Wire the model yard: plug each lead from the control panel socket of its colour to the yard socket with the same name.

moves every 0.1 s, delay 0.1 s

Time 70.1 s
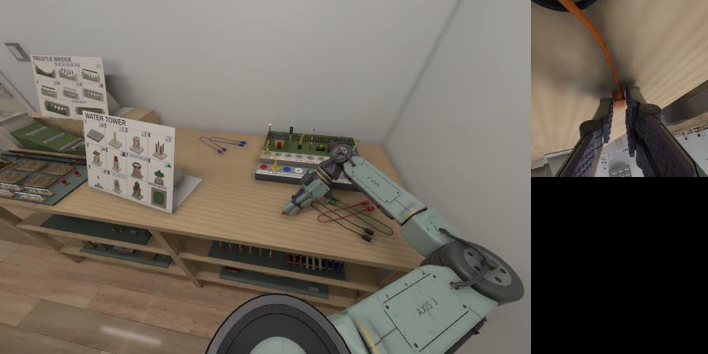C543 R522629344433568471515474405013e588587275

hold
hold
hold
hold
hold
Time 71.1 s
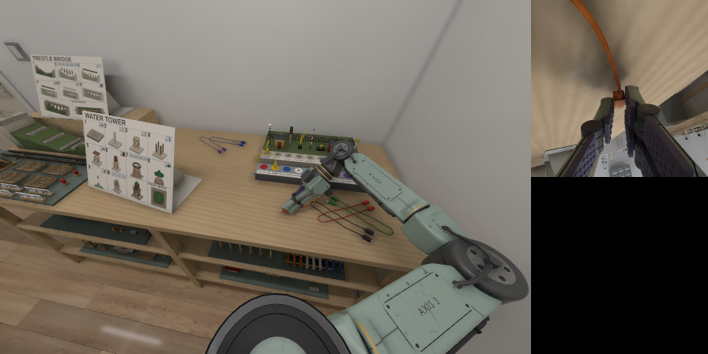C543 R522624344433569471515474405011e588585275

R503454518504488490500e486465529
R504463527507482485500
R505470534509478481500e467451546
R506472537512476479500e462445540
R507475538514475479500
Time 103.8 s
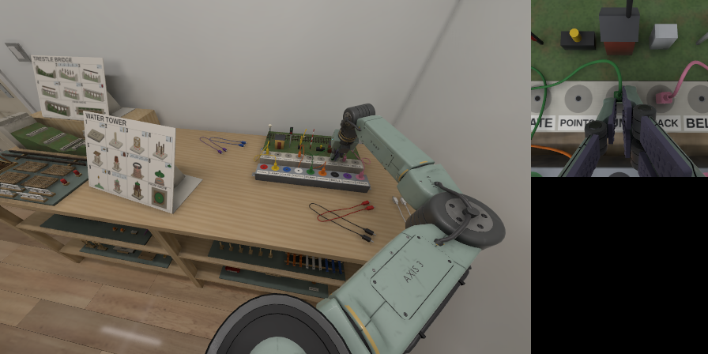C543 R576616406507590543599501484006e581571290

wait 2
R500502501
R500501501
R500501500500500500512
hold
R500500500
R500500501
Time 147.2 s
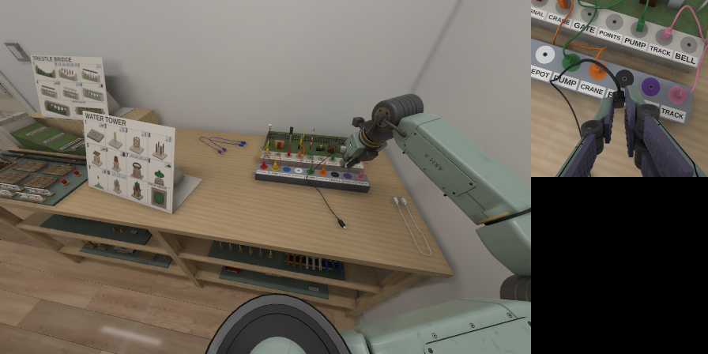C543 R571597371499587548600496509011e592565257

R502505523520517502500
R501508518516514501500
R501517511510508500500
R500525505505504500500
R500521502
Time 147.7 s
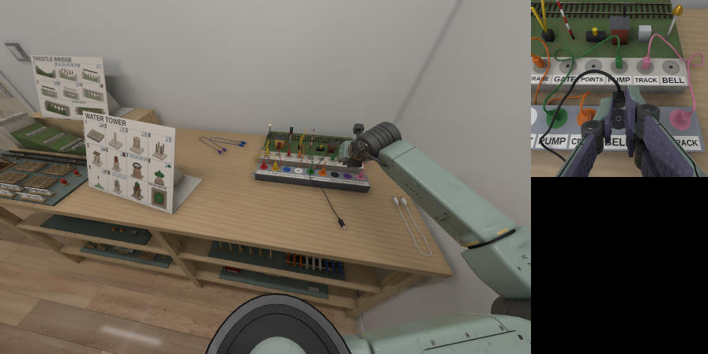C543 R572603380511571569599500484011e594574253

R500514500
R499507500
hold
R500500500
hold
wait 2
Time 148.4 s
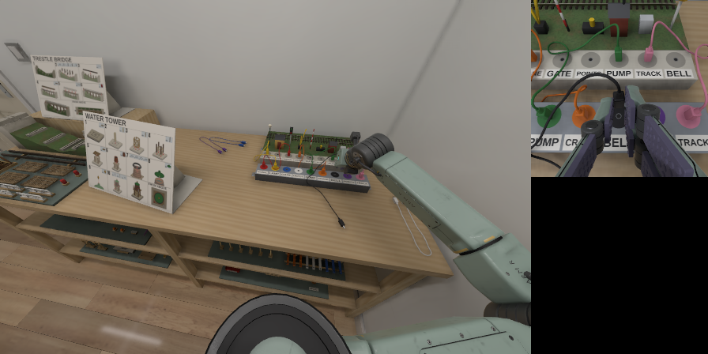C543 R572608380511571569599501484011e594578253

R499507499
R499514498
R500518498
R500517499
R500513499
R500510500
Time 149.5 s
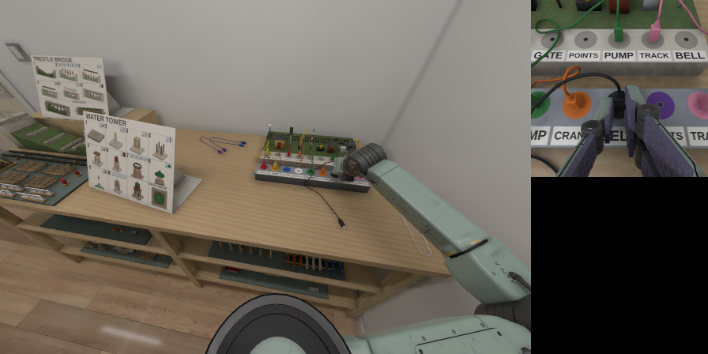C543 R572618380510575565599501484011e594582255

R501514501487500502500
R501514501490500502500
hold
R501509501
R501504501
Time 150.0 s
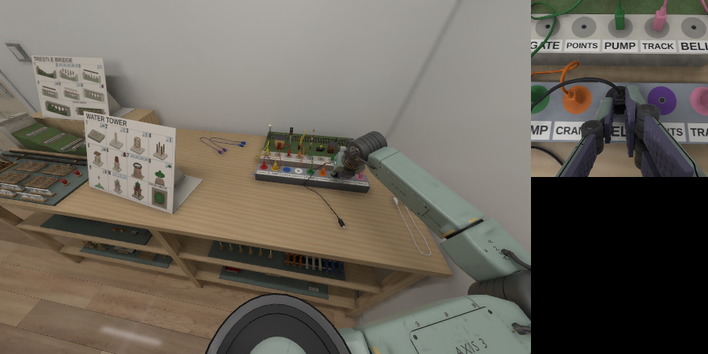C543 R572618380508583555599501485011e593577261

R501503501
hold
hold
R500500500500500500500
hold
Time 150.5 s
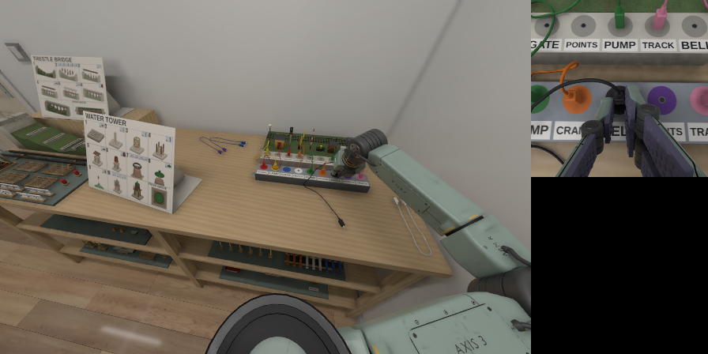C543 R572618380507584553599501485011e593576261

hold
hold
R500500500500500500510
R500500500500500500507
hold
hold
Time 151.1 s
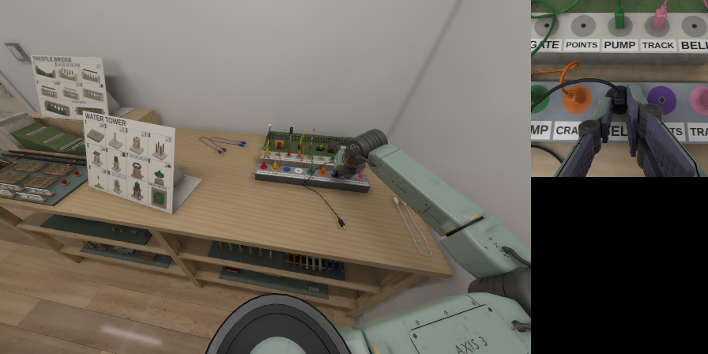C543 R572618380507584553599501485018e593576261

R500499499
R500495497
R500487494499501500500
R499473490
R498464486497499500500
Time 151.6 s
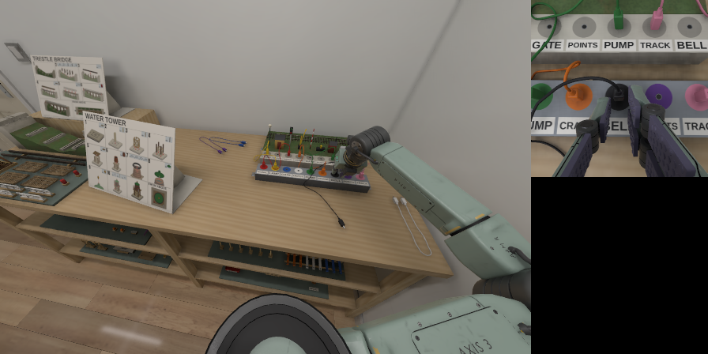C543 R572614378508585553599501484018e593575260

R497465481493496500500
R496474476487493499500
R494486469480491498500
R492497463475489498500
R492507460472488497500
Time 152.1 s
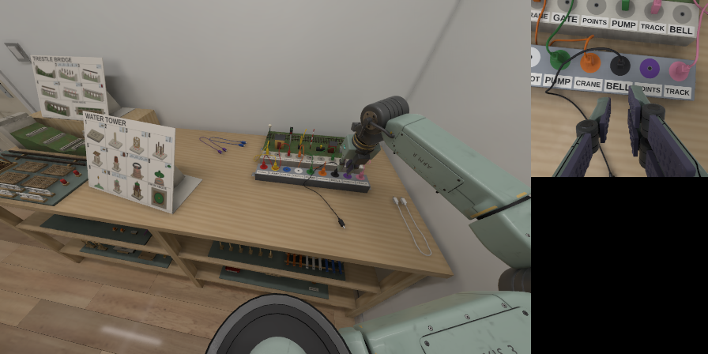C543 R570601365505594534600496494018e591563259

R492515459472488495500
R491520458472488494500
R491522460473489493500
R491521463475490492500
R492517470480492493500
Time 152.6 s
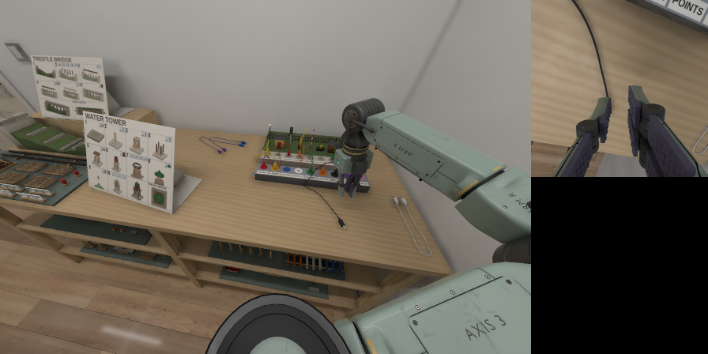C543 R565609344513598489598489518018e588555265

R495511480487495495500
R498506490494498498500
R499503496
R499501499499500500500
R500500500
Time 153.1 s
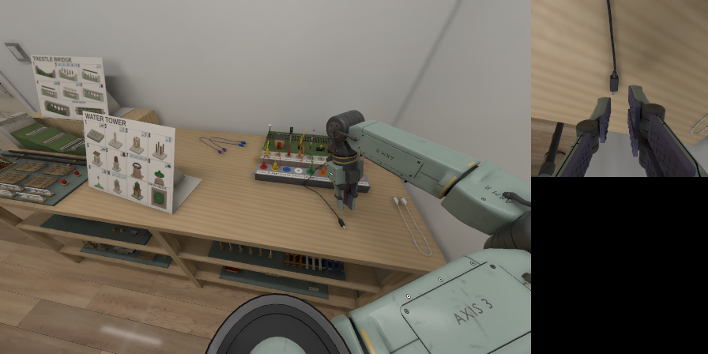C543 R564613337520595474596487526018e586553269

hold
R500501500499500500500
R500504500497501498500
R500509500494503495500
R500518500488505490500e485491530
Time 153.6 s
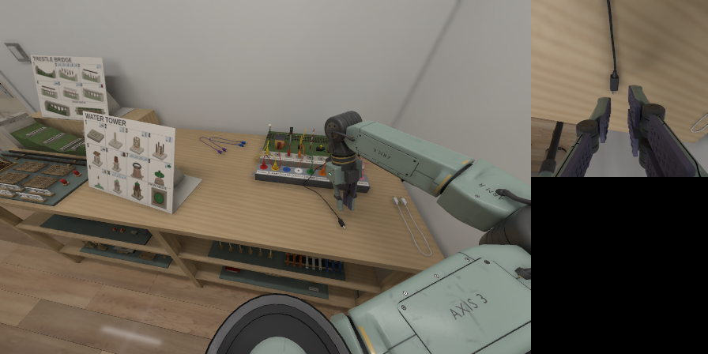C543 R564614337522593471596486526018e586553271

R499524501485507488500e481493539
R499524501486507489500e482500538
R500523500489505492500e486503529
R500519499494503495500e490501518
R500513499e496499506
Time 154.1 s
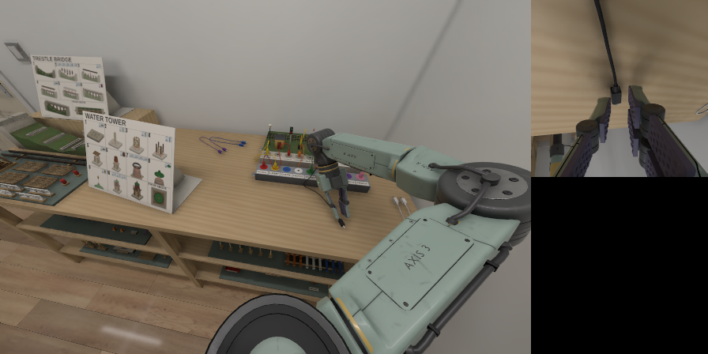C543 R564626337532579448595475520018e578552287

R501508497e500499499
R501504495
R502502493
R501501494500500500482
hold
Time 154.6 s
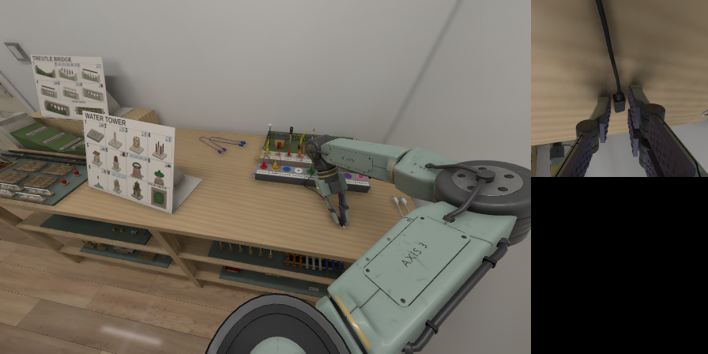C543 R564629334533579448594474520018e577552288

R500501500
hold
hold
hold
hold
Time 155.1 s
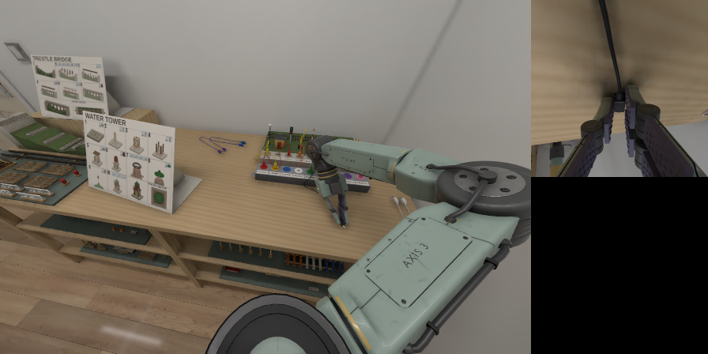C543 R564629334533579448594474520011e577552287

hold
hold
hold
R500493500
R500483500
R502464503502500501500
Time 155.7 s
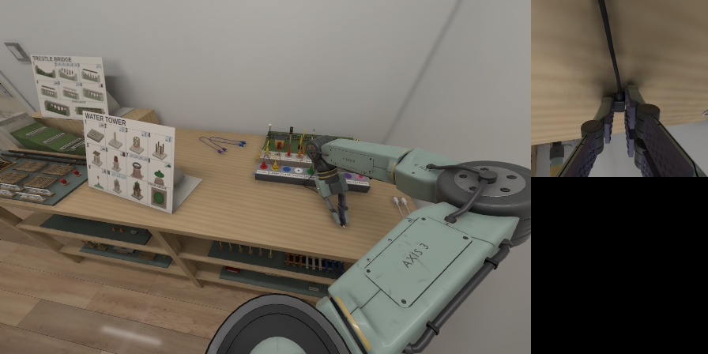C543 R564628334533579448594474520011e577551287

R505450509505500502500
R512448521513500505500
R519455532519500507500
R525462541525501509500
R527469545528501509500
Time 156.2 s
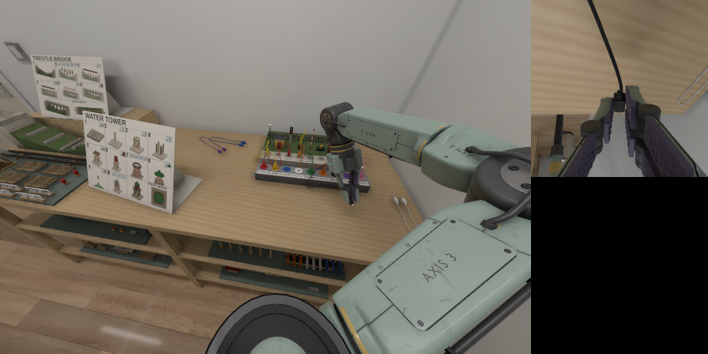C543 R569606342527589462596477516012e577541279

R527478546529501507500e516517483
R528487547530502507500e519527484
R528497547531503506500e518527484
R527501548531504506500e516527484
R526503548532504505500
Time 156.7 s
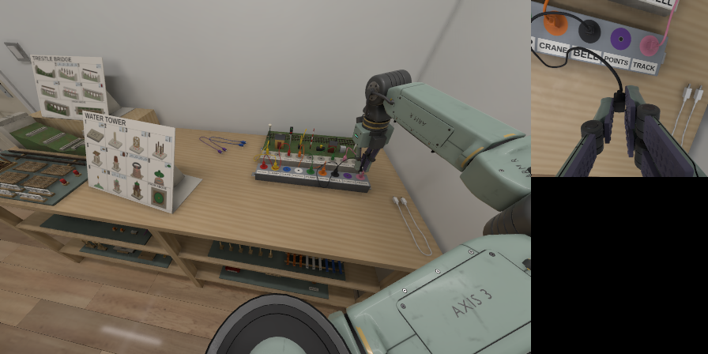C543 R583596366513599510599487503011e584548271

R526505549532505504500
R525505548532505503500
R524505547531506502500
R522507544529506501500
R518510536524505501500
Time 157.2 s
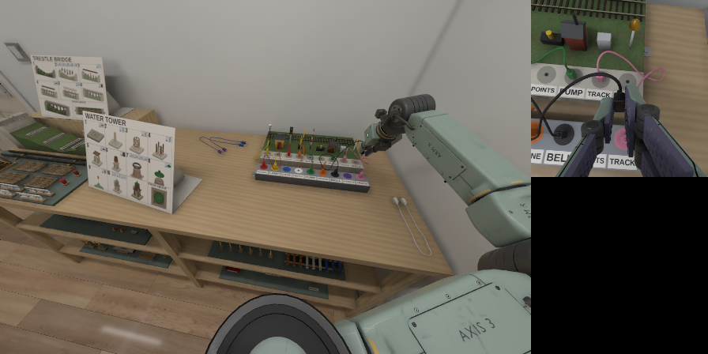C543 R596597391509580560599496490011e590565266

R511519523516503500500
R505525511508502500500
R500523504
R499517501501500500500
R499509500
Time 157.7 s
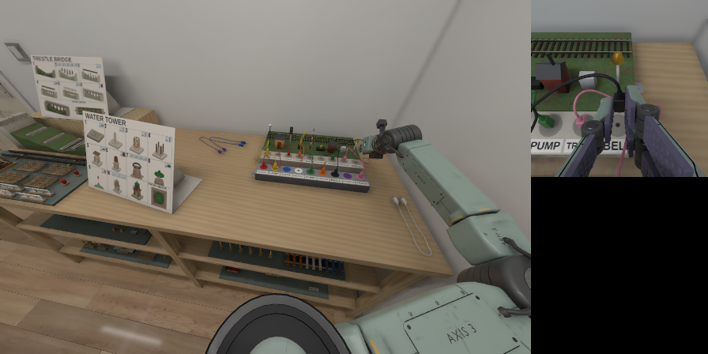C543 R601606402513563576599500484011e592577265

hold
hold
R499507500
R498515499
R498520499
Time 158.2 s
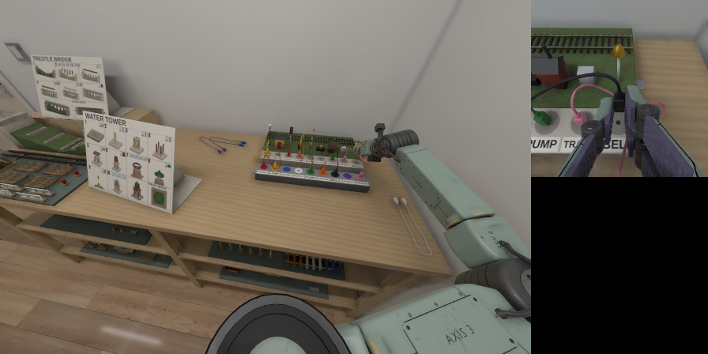C543 R601609402513563577599500484011e592579265

R499518499
R500514500498500500500
R500510500497500501500
R500507500494500501500
R500505500493500501510
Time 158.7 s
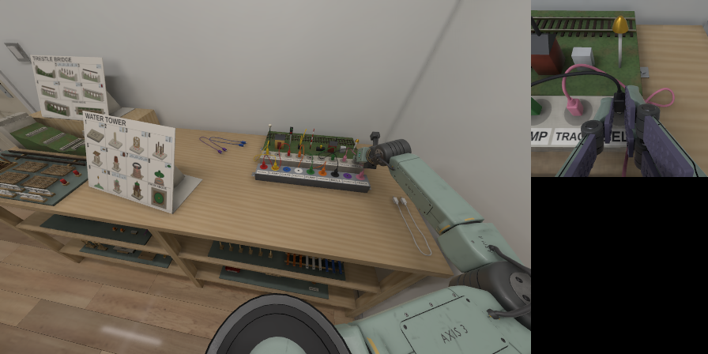C543 R601617401512565575599500484011e592582265

R500504500494500501507
hold
hold
R501502500498500500500
R501498500493500501500
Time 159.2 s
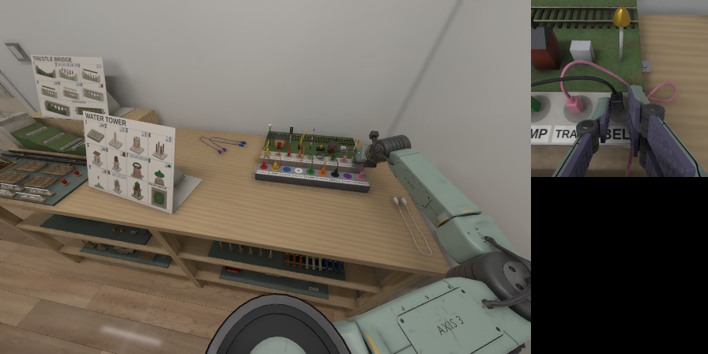C543 R601618402511569571599500484018e591581268

R501494500487500502500
R501492500483500503500
R500492501483500503500
R500492502484501503500
R500492502485501502500
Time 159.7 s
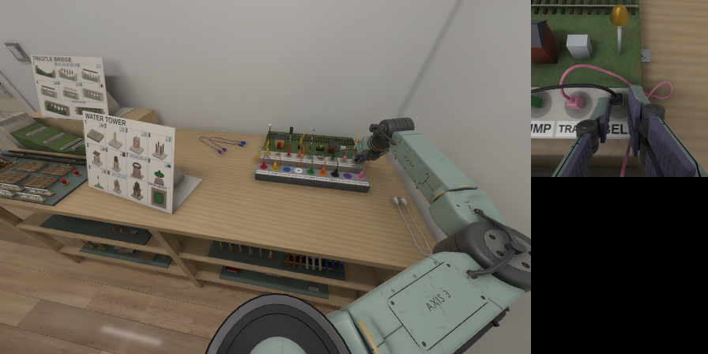C543 R601615402508584554599500484018e587573279

R499496500490500501500
R499498500
hold
R501500500500500500490
hold
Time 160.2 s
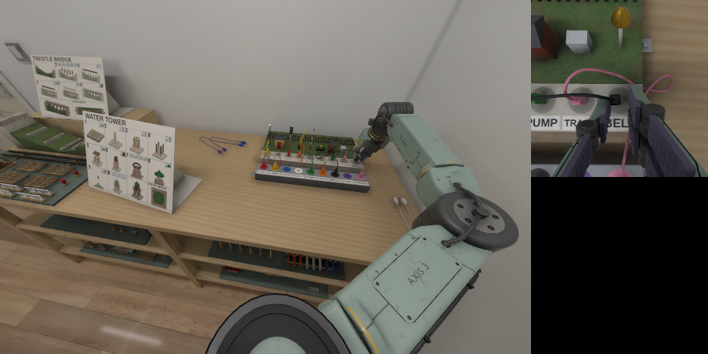C543 R601613402507591542599500484018e582569288

hold
hold
R500501500
R500504500
R500509500
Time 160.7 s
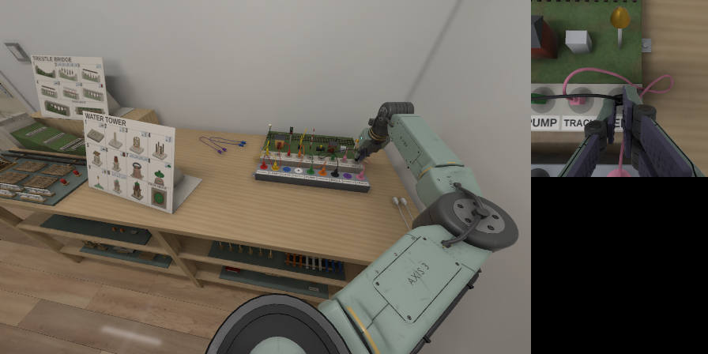C543 R601613402507591542599500484006e582569288

R500513500
R500516500
R501518501
R502520501
hold
